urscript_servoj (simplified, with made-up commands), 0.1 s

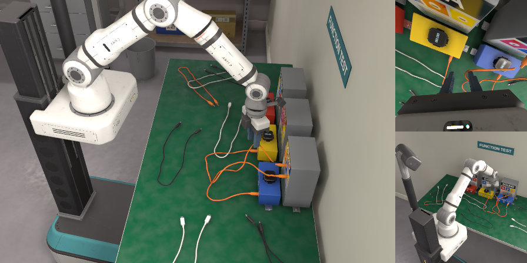R joints 2 44 90 -2 44 -36, 669 -31 114, 3 -2 -100, 57 -82 3, 33. Torso joints 540. Base. Camera 719 -1058 1090, -17 71 -68, 97 23 0
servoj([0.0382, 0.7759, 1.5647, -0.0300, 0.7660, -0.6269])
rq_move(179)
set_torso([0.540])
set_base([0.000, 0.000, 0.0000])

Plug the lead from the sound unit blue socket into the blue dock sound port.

servoj([0.0018, 0.7747, 1.5838, -0.0564, 0.7542, -0.6091])
rq_move(197)
